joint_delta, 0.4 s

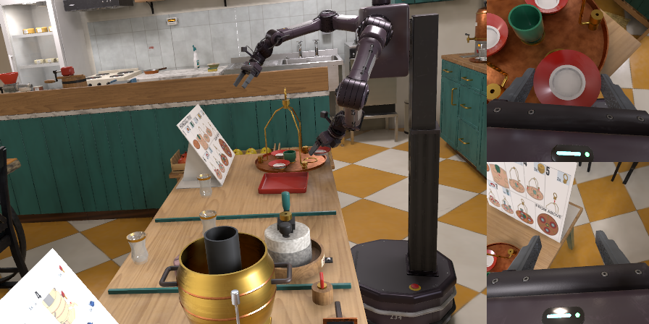R joints 100 41 -109 78 -33 12 -88, 708 -141 326, 52 49 -71, 69 -73 0, 80. L joints 22 56 -99 121 29 -36 -142, 312 67 59, 57 -42 -71, -60 -80 -1, 94. Torso joints 819. Base. Camera 33 2013 651, 29 -91 -30, -96 -28 -10

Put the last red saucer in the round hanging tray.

R500501500502500499500500 L533457539441412495569493 B500500500
